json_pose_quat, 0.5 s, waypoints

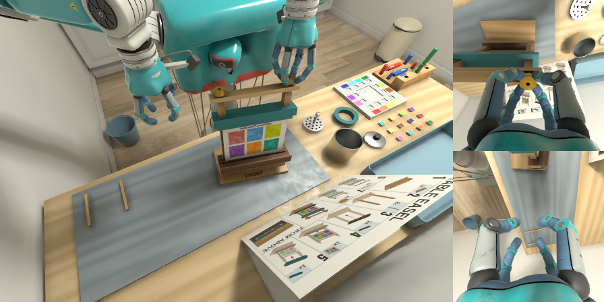R 407 -291 307, 0 0 -100, 59 -81 0, 40, tips 0 -27 123, 27 0 123, 0 27 123, -27 0 123. L 431 17 322, 20 -4 -98, -55 82 -14, 21, tips 0 17 123, 18 0 122, 0 -18 122, -17 0 123. Base. Camera 772 -273 646, -52 19 -83, 37 93 -2
{"right": {"position": [0.407, -0.291, 0.307], "rotation": [0.002, 0.950, 0.312, 0.000], "gripper": 0.040, "thumb": [0.000, -0.027, 0.123], "index": [0.027, 0.000, 0.123], "middle": [0.000, 0.027, 0.123], "ring": [-0.027, 0.000, 0.123]}, "left": {"position": [0.431, 0.017, 0.322], "rotation": [0.089, -0.296, 0.950, -0.048], "gripper": 0.021, "thumb": [0.000, 0.017, 0.123], "index": [0.018, 0.000, 0.122], "middle": [0.000, -0.018, 0.122], "ring": [-0.017, 0.000, 0.123]}, "base": [0.000, 0.000, 0.000]}

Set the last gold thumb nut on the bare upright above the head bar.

{"right": {"position": [0.407, -0.291, 0.306], "ring": [-0.027, 0.000, 0.124]}, "left": {"position": [0.432, 0.017, 0.321], "rotation": [0.093, -0.151, 0.983, -0.034], "gripper": 0.006, "thumb": [0.000, 0.008, 0.118], "index": [0.008, 0.001, 0.118], "middle": [0.000, -0.007, 0.117], "ring": [-0.006, 0.001, 0.118]}}
